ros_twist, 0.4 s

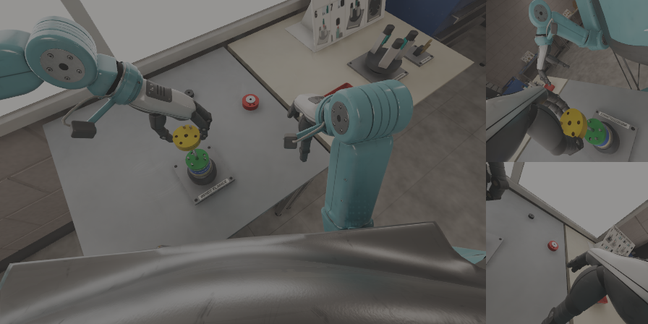R 380 -156 961, -1 0 -100, 100 0 -1, 96, tips 15 -12 123, 21 106 124, 4 106 125. L 383 93 985, 0 1 -100, -9 100 0, 50, tips 15 -15 124, 21 -82 125, 4 -80 125. Base. Camera 125 -6 1357, 44 -4 -90, -9 -100 0

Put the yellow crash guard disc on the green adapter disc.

right_twist: {linear: {x: 0.000, y: 0.000, z: 0.000}, angular: {x: 0.00, y: 0.00, z: 0.00}}
right_gripper: {position: 0.096}
right_thumb: {thumb_x: 0.000, thumb_y: 0.000, thumb_z: 0.000}
right_index: {index_x: 0.000, index_y: 0.000, index_z: 0.000}
right_middle: {middle_x: 0.000, middle_y: 0.000, middle_z: 0.000}
left_twist: {linear: {x: -0.017, y: -0.009, z: -0.037}, angular: {x: -0.01, y: 0.01, z: -0.07}}
left_gripper: {position: 0.035}
left_thumb: {thumb_x: 0.000, thumb_y: 0.000, thumb_z: 0.000}
left_index: {index_x: 0.000, index_y: 0.000, index_z: 0.000}
left_middle: {middle_x: 0.000, middle_y: 0.000, middle_z: 0.000}
cmd_vel: {linear: {x: 0.000, y: 0.000}, angular: {z: 0.000}}
